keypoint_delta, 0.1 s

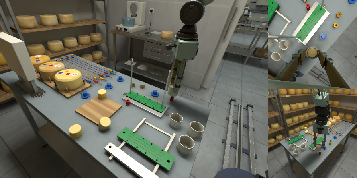R 240 376 607, 2 100 -1, 8 1 100, 56. Base. Camera 496, 3 56 83, 100 -6 0

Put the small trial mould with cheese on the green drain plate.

R454494519497500507497499498 B500500500
